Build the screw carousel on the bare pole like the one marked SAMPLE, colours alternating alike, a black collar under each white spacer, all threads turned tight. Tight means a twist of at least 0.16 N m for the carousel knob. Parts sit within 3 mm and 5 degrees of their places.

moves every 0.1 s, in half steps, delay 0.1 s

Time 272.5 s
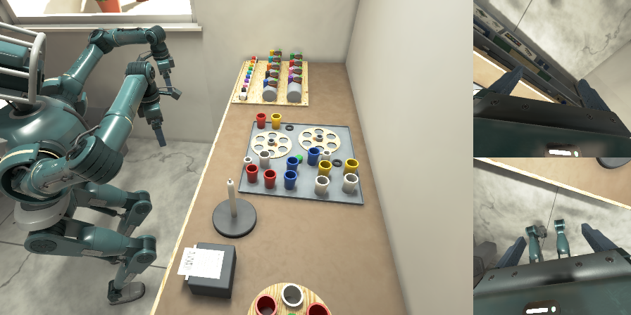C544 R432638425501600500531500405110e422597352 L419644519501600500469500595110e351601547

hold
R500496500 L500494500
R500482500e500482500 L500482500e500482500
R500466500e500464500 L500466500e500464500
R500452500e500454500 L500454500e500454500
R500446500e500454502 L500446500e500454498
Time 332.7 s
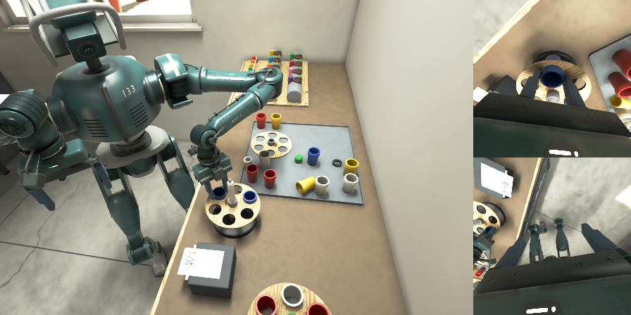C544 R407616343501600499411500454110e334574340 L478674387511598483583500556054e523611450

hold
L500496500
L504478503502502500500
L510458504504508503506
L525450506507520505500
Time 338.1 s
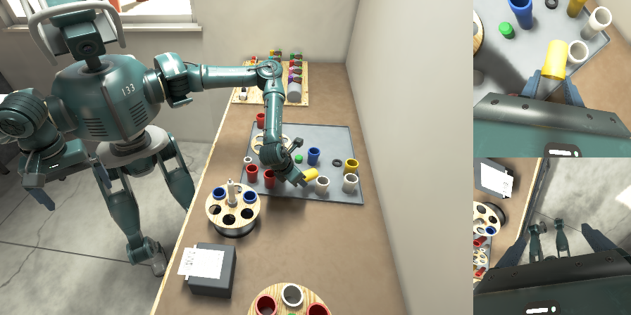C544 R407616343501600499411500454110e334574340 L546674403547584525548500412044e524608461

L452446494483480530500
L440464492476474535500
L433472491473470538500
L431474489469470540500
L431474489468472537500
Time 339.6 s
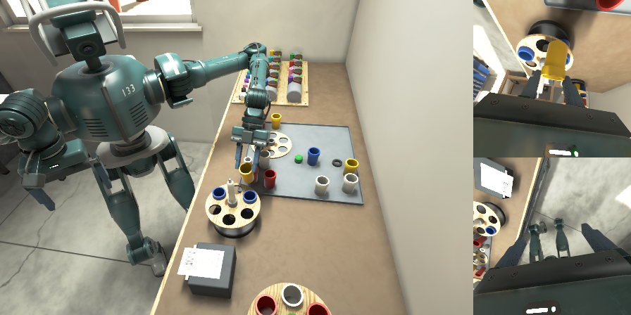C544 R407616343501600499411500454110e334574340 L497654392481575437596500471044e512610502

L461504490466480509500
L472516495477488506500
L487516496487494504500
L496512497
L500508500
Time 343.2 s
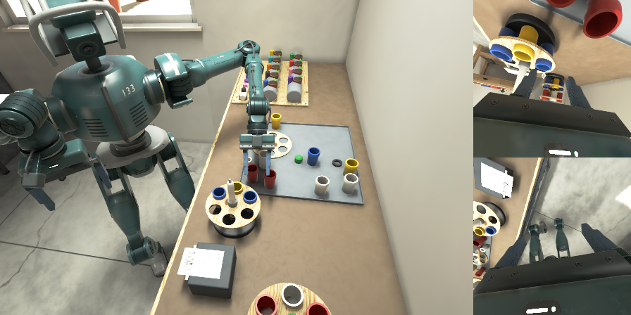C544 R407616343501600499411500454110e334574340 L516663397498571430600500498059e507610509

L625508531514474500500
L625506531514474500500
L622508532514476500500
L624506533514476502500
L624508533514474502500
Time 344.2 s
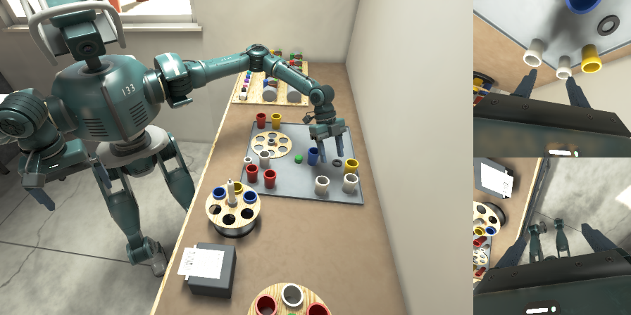C544 R407616343501600499411500454110e334574340 L582666415520587455591501542059e517609492

L597518526512478504500
L570522520508484501500
L541522511504492501500
L517518505502496500500e506498479
L506512501
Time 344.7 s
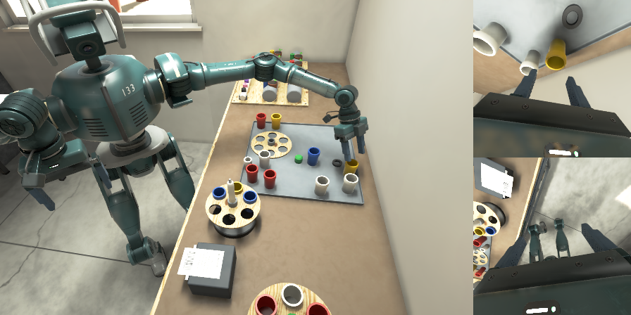C544 R407616343501600499411500454110e334574340 L598671419522590463585501552059e522610478

L502506500
L500506500
hold
hold
hold
L500524502
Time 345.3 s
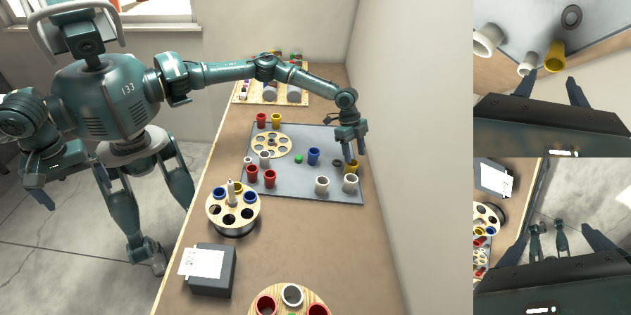C544 R407616343501600499411500454110e334573340 L598672419523590463585500552059e522610478

L500546502
L500546502
L500528500
L498512500
hold
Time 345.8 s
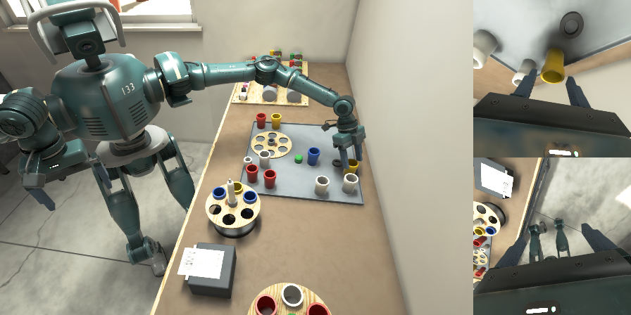C544 R407616343501600499411500454110e334573340 L598681420523590463585500553059e522613476

L500500500
L502500500500500500474
hold
hold
hold
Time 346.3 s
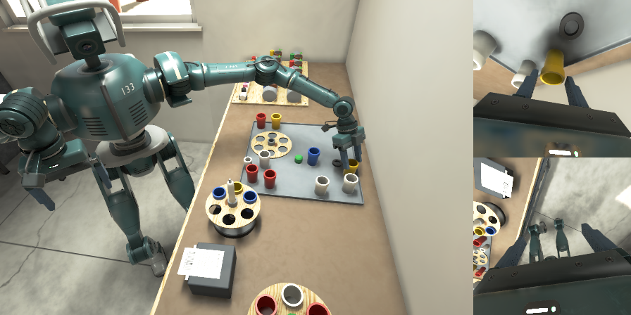C544 R407616343501600499411500454110e334573340 L598681419523590463585500552046e522613476

hold
hold
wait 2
L492470497500502500500
L485438491500506500500
L470410483500514500500
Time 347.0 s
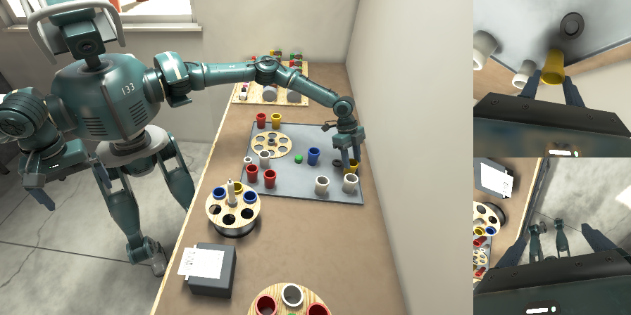C544 R408616343500600499411500454110e334573340 L597677419522590462586500552045e522611479

L452406474500522500500
L428424460500532500500
L405450448500542500500
L390470439500550500500
L383482436500554502500
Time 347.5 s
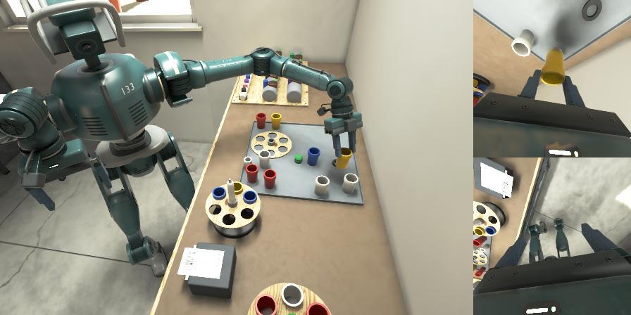C544 R407616343501600499411500454110e334573340 L579658409512590458597499526045e520608486

L379490433500554502500
L379490435500554502500
L379488435500554502500
Re500500502 L379488437500554502500e509492469
L379488437500554502500e509488457
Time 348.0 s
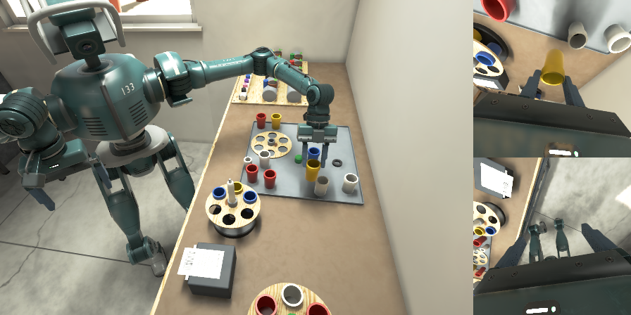C544 R407616343501600499411500454110e334573340 L547654392490590458597500477045e521607482

L379486437500554500500
L380490440500554500500
L380492440500554502500
L386500443500552502500
L391508446500550502500e503492421
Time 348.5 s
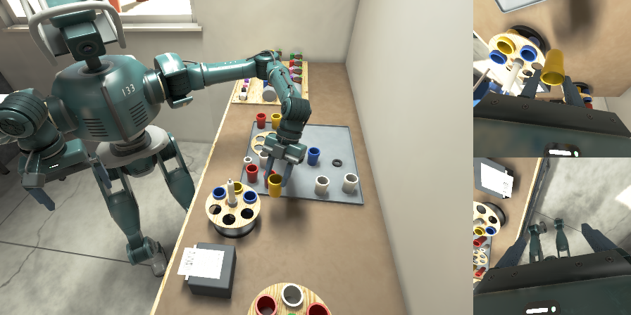C544 R407616343501600499411500454110e334574340 L515652375471590468574500433045e524606465

L418520458500538500500
L448526473498524500500
L474524488
L492516497500504500500
L500508500
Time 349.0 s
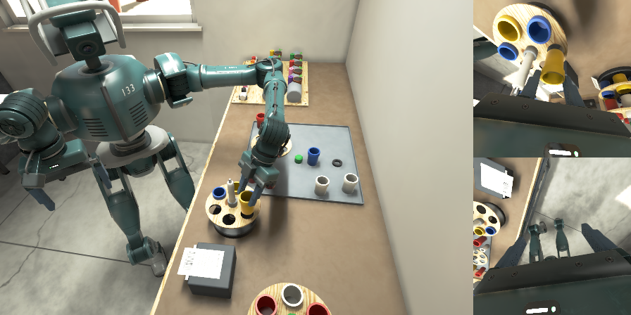C544 R407616343501600499411500454110e334574340 L499657367464590476555500417045e524606455

hold
L500502500
hold
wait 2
L500506500
L500514500
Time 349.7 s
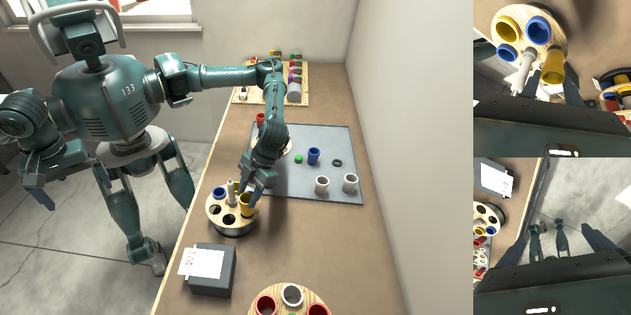C544 R407616343501600499411500454110e334574340 L499658367464590476555500417045e524606455

L500520502
L500524502
L500536500
L500546500
L500548500
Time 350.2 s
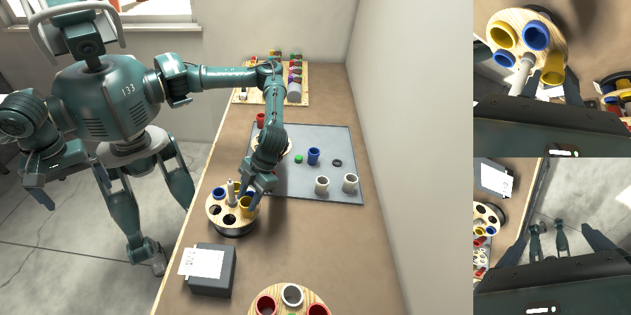C544 R407616343501600499411500454110e334574340 L499665367464590476555500417045e524609455

L500542500
L500528500
L500514500e500496498
L500506500
hold
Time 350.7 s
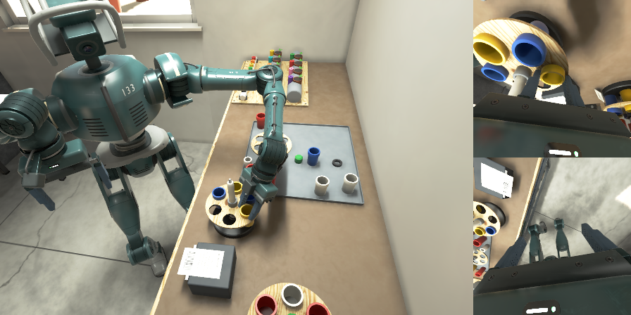C544 R407616343501600499411500454110e334574340 L499673367464590476555500417045e524610454

hold
L500500500500500502510
L500500500500500500508
hold
L500500500500500500500
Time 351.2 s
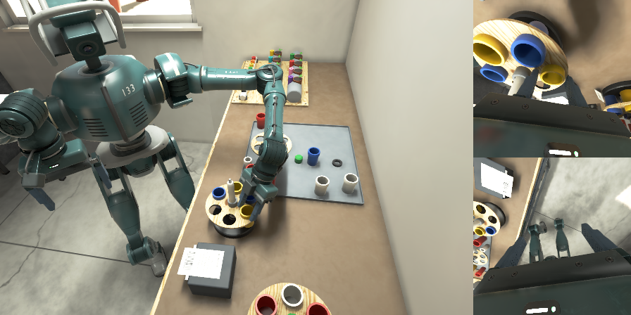C544 R407616343501600499411500454110e334574340 L499673367464590476555500417053e524611454

L500498500
L505480505
L516462511500502500506
L535458532500506498500
L553468557503510496500
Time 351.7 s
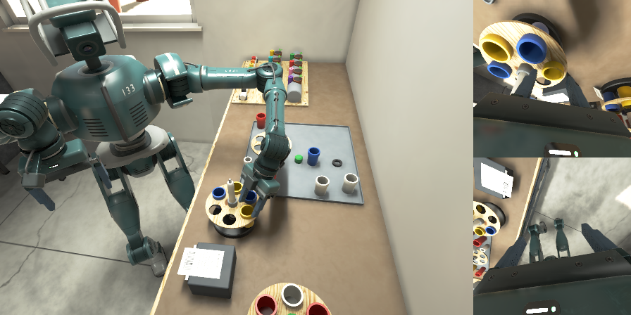C544 R407616343501600499411500454110e334574340 L503667370464590477553500415059e524609458

L559484587503514496500
L555496606503516494500
L549502620503518494500
L543502623503520494500
L538504624505520495500
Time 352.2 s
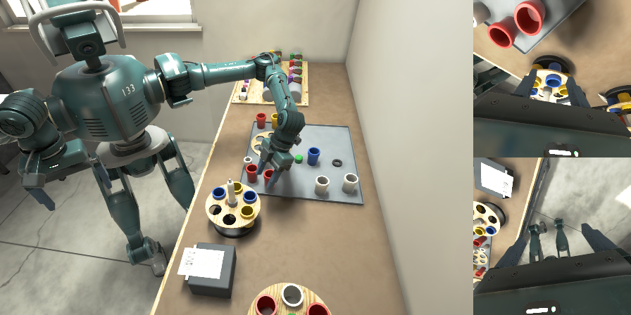C544 R407616343501600499411500454110e334574340 L516665398465592484540499409059e521609480

L536504626505518493500
L534502627503518492500
L530502625501518494500
Re500500500 L528502624503520494500e452506581
L528502626503520494500e447510578
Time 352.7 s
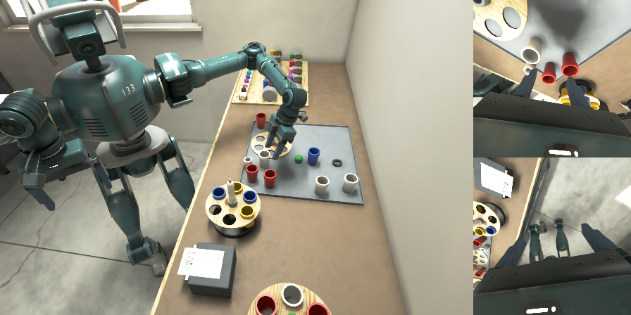C544 R407616343501600499411500454110e334574340 L525666432469595492524500403059e511609505

L526502624501518494500
L526504626501518494500
L524502626503518492500
L524502628503520492500
L524502628501520494500e442502545
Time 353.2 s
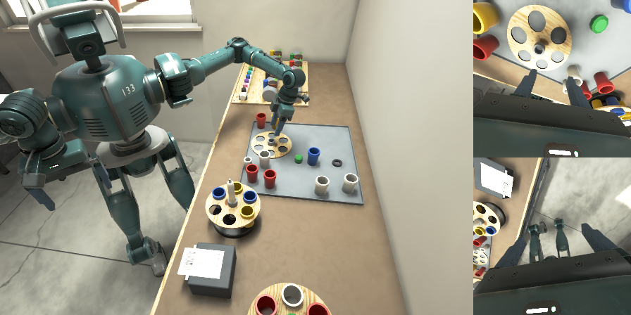C544 R407616343501600499411500454110e334574340 L531667466474597498507500400059e495609522

L524504626501518494500e443506541
L521506621501518494500
L520508615501518492500
L515514592499514494500
L510522562501510496500
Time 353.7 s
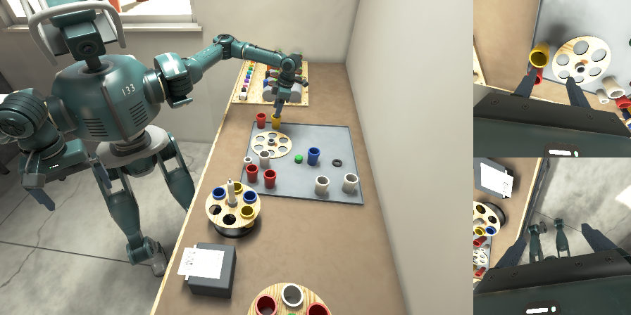C544 R407616343501600499411500454110e334574340 L537669496479598501492500400059e482609530

L505522531
L502516511
L500508500
L500504498
L500502498
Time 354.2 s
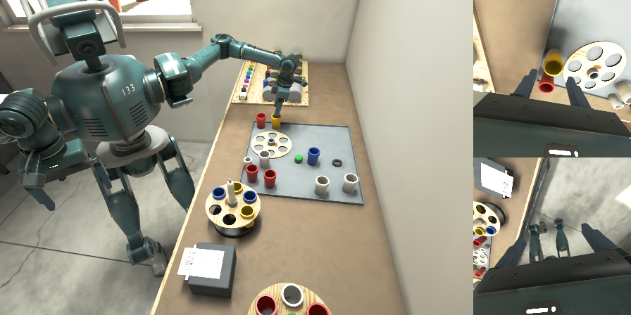C544 R407616343501600499411500454110e334574340 L537673500480598503490500401059e481610531

hold
hold
L500524500
L498548502e502514498
L498546502e502516498
L500528500498500500500e502512498
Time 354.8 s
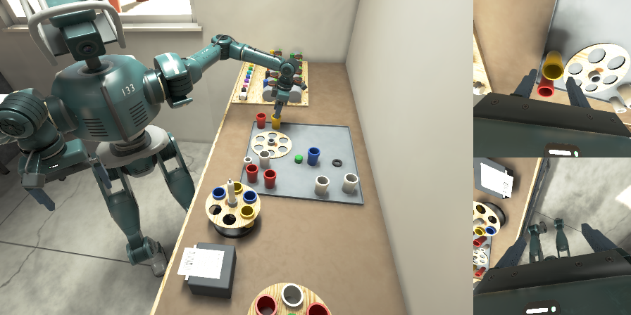C544 R407616343501600499411500454110e334574340 L537679501480598503490501401059e481612531

L500512500
L500504500
hold
L500500500500500500474
hold
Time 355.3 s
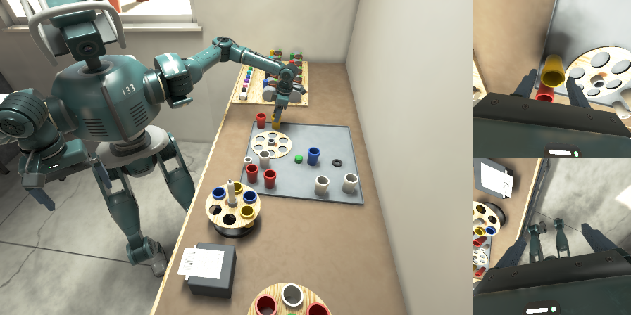C544 R407616343501600499411500454110e334574340 L537682500480598502490500401059e481612531

hold
hold
hold
hold
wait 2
L494478489
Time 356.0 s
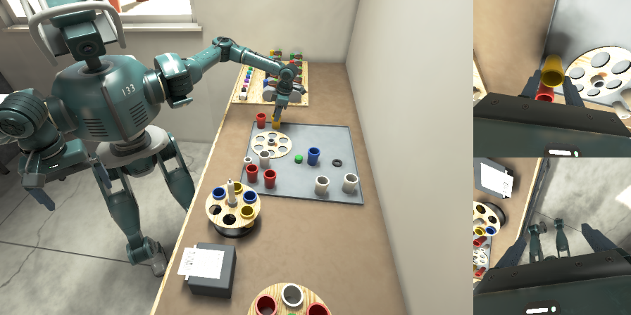C544 R407616343501600499411500454110e334574340 L537682501480598502490500401044e481612531

L486456473500496500500
L469446444500492500500
L453450417500490500500e498494502
L442458399500488500500e507504495
L435468392500486502500e515504492
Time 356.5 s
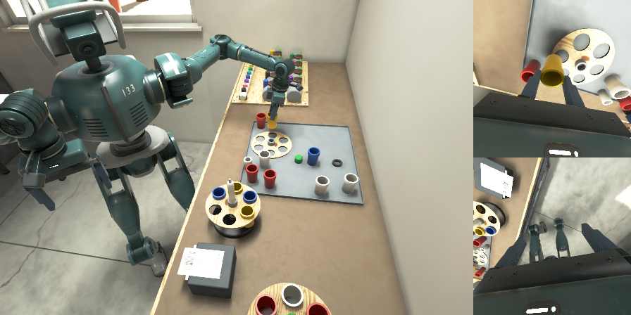C544 R407616343501600499411500454110e334573340 L528669484481598501497500400044e480611531

L429474389500484502500e527498486
L427476389500484502500e533502483
L427474389500486500500e547502471
L427476389498486500500e557500463
L427476391498486502500e567498448
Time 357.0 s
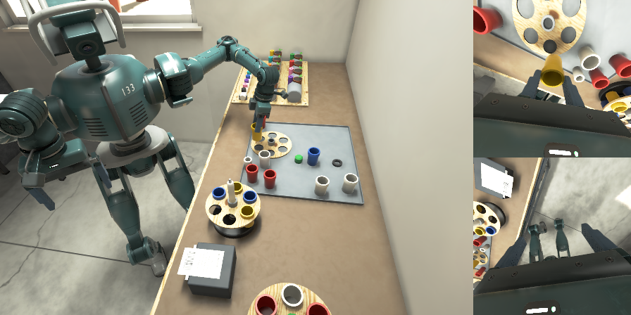C544 R407616343501600499411500454110e334574340 L509663455481598499510501401044e491611525

L427474389500484502500e580498434
L431474387500484502500e587494417
L430476385498484502500e588492399
L434476384498486500500
L436474382498486500500
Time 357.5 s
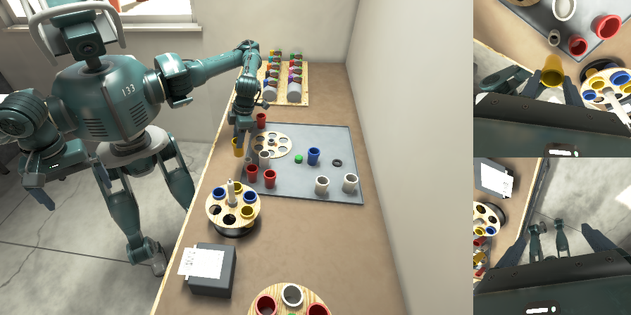C544 R407616343501600499411500454110e334574340 L491656425481598496524500403044e513609501

L443474379500484502500
L449476378500484502500
L456478375498484500500e527480348
L460484372498484500500e512478354
L470498375498486500500e497482368
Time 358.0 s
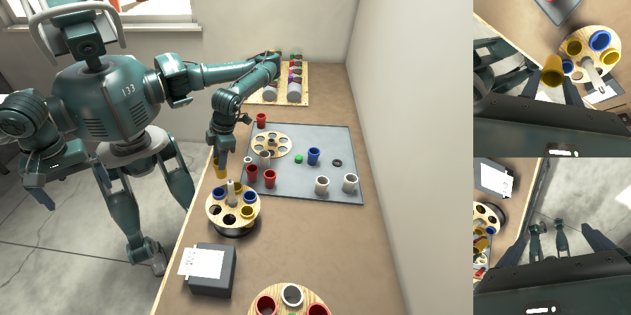C544 R407616343501600499411500454110e334574340 L477650393482598493537500407044e524604462

L479516383498488500500
L490532411498490500500
L495542442
L501534472498496500500
L502520490
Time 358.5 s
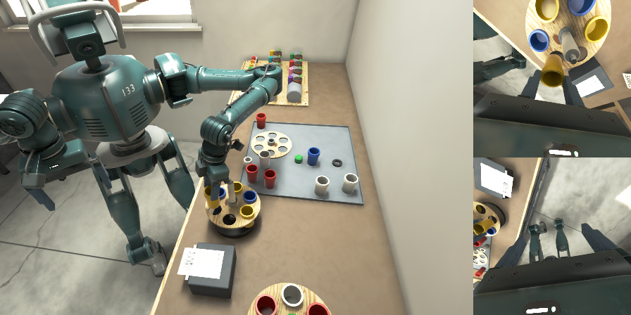C544 R407616343501600499411500454110e334574340 L474657373482598491543500410044e521606442

L502510498
L502506500
hold
hold
hold
L502504500
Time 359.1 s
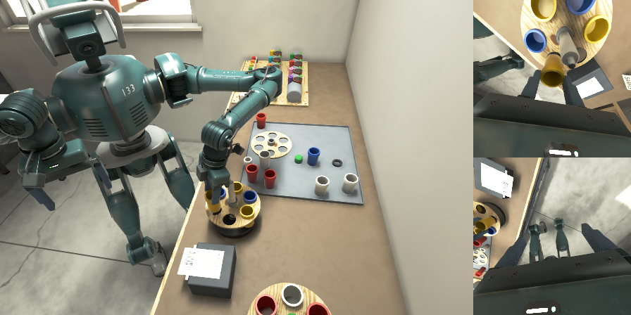C544 R407616343501600499411500454110e334574340 L474658372482598491544500410044e521606442

L502510500
L502518500
L500524500
L500534500
L500546500
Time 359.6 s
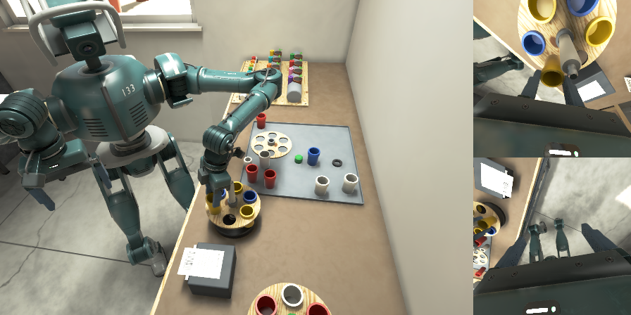C544 R407616343501600499411500454110e334574340 L474664372482598491544500410044e522609442

L500550500
L500542500
L500526500
L500514500
L500506500
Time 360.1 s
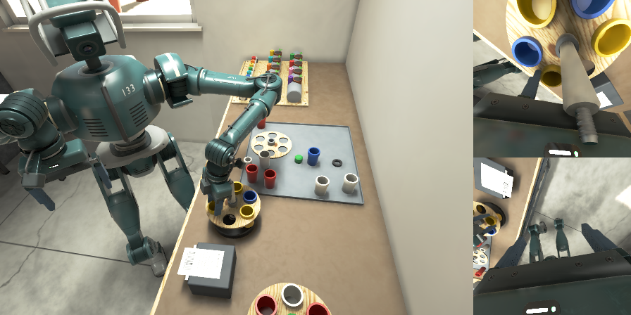C544 R407616343501600499411500454110e334574340 L474673372482598491544500410044e521613442

hold
hold
L500500500500500500510
L500500500500500500509
hold
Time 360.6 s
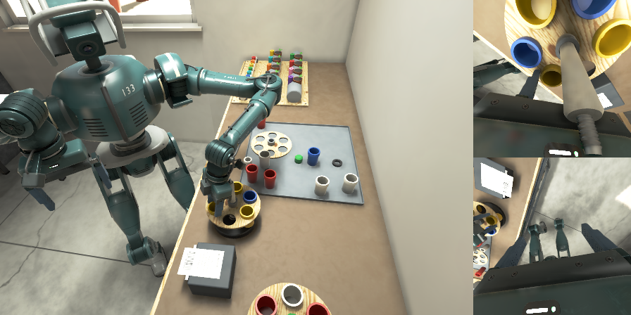C544 R407616343501600499411500454110e334574340 L474674372482598491544500410053e521613442

hold
L500494500
L499472504
L498448514500498500506e504472511
L495438540500490500500
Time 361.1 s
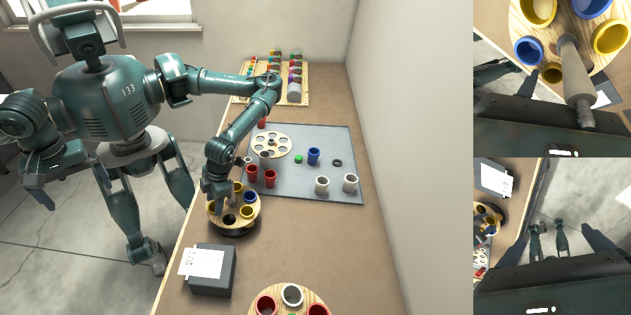C544 R407616343501600499411500454110e334574340 L474668373482598491544500410054e522610443

L497444566500484500500
L516464590500472500500
L538486602502462500500
L565502600502452502500
L584508593502448500500
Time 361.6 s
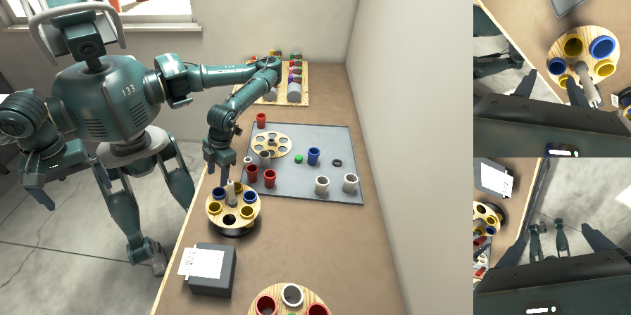C544 R407616343501600499411500454110e334574340 L479660394485598487564500423059e524607463

L596510581502446500500
L605510574500446500500
L611512567500446500500
L614512561502446498500
L617510556502446498500
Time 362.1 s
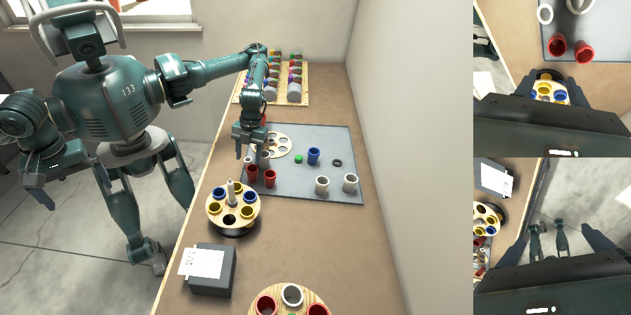C544 R407616343501600499411500454110e334574340 L509663416493598481595500468059e513609501

Re500500498 L617510552500448498500e470504544
L619510550500448500500
L620510548500448500500
L622512546502446498500
L622510544500446498500
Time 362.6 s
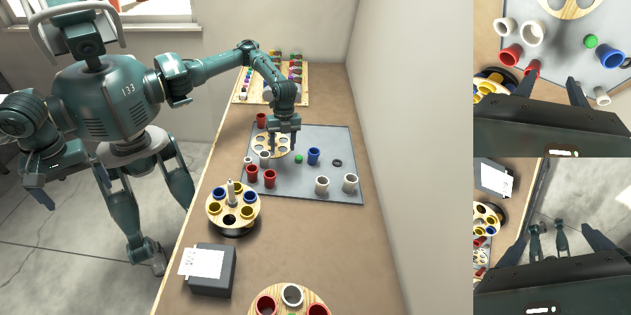C544 R407616343501600499411500454110e334574340 L541666429503598480599501517059e508609509

L619512540500450498500
L612516537500454498500
L585522526500464498500
L558526518500476498500
L528522505500488500500
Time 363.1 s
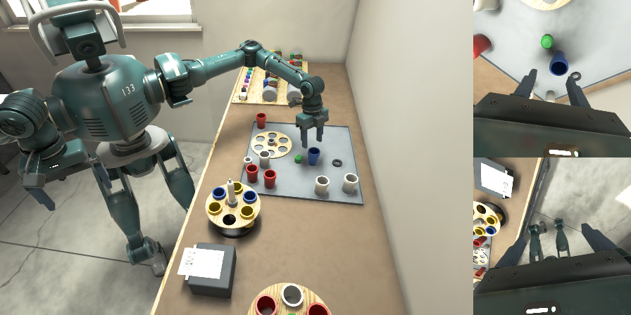C544 R407616343501600499411500454110e334574340 L566670438510598483586500551059e511608504

L510516502
L500508498
L498504498
hold
hold
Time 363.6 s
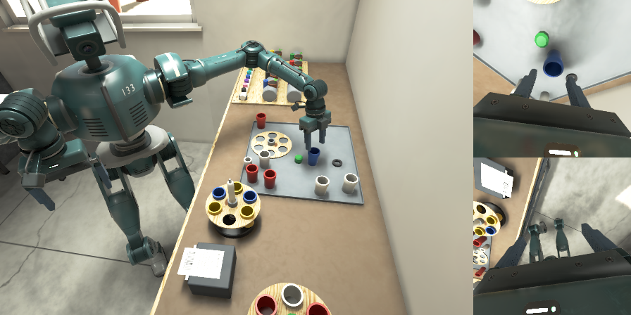C544 R407616343501600499411500454110e334574340 L567673438510598483585500553059e512608503

L500500500
hold
L500504500
L502524498
L504544499
L502544500
L500530502
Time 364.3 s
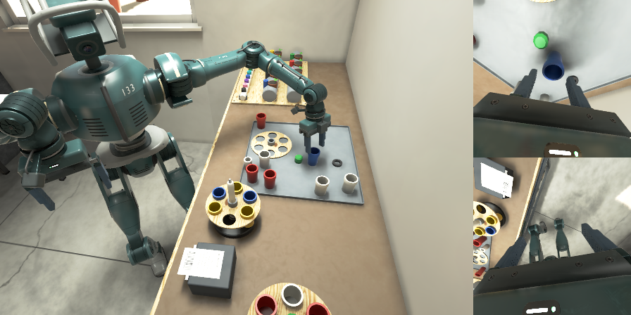C544 R407616343501600499411500454110e334574340 L567679438510598483585500553059e513608502

L500514500
L500504500
hold
L500500500500500500474
hold
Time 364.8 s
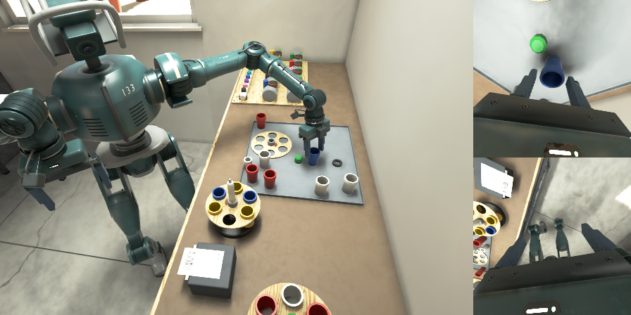C544 R407616343501600499411500454110e334574340 L567682438510598483585500553059e513609501

hold
hold
hold
hold
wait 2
L491472490500502500500
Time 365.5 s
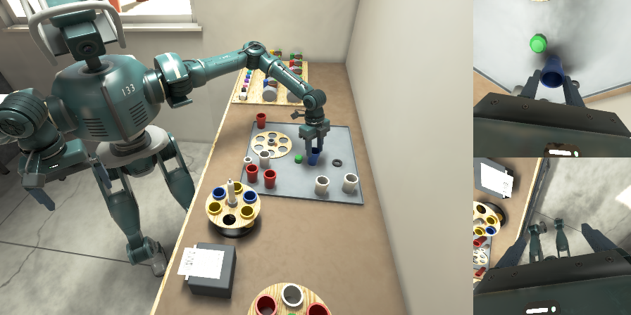C544 R407616343501600499411500454110e334574340 L567682438510598483585500553045e513609501

L479444478500506500500e494504509
L458430457500512500500e497504504
L440434435500518500500e505502493
L425444415500522500500
L419456403500524500500
